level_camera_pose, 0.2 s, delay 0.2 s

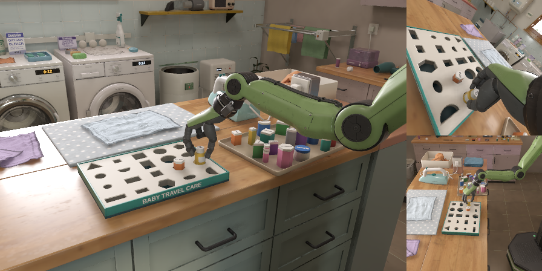R 0 412 860, 1 100 2, -89 0 46, 27, tips 15 26 125, 24 67 125, 6 68 126, -10 42 56. Base. Camera 467, 1 39 92, 100 -2 0
R500603465501600502411500546027t500500500i500500500m500500500r500500500 B500500500

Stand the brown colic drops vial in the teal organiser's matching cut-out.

R500596465501600502411500546035t500496500i500503500m500505500r500499505
